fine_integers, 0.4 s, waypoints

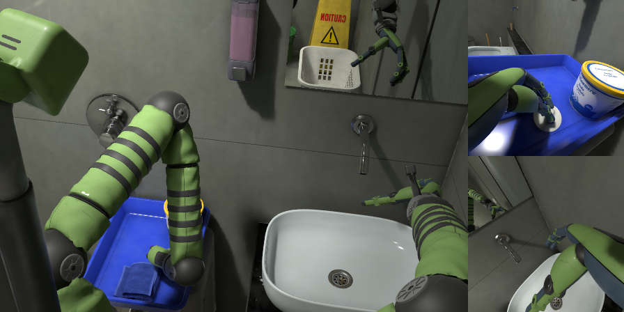R 728 -17 1118, 12 78 -61, 98 -17 -3, 118, tips 15 -28 141, 23 110 144, 6 110 144. L 422 406 732, 54 37 -76, 57 -82 0, 9, tips 14 -30 147, 24 -54 144, 6 -53 144. Camera -119 -510 1877, 50 63 -59, 80 -60 4
72753,-1683,111780,-18426,-15265,-8748,11810,1508,-2774,14082,2315,11016,14384,616,11043,14375,42180,40574,73161,-26370,-8310,-9810,878,1425,-2954,14671,2364,-5410,14412,620,-5254,14372

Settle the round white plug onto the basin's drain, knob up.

72758,-1676,111785,-18424,-15271,-8764,11810,1507,-2774,14082,2316,11015,14384,617,11042,14376,43854,38780,78743,-27237,-6620,-10096,0,1587,-3748,14646,2225,-4818,14198,619,-5049,14266
